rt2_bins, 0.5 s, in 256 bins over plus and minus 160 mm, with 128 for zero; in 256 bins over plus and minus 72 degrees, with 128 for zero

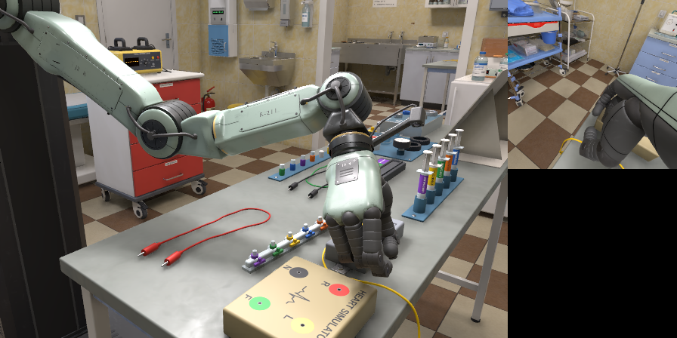R 843 168 61, 39 12 -91, 29 -96 0, 12, tips 22 34 129, 23 79 130, 8 52 90, -13 49 80. Base. Camera 1053 -318 375, -66 68 -33, 72 70 1

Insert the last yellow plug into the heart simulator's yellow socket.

0 130 134 123 128 126 125 228 128 128 128 128 128 128 128 128 128 128 128 128 128 128 128
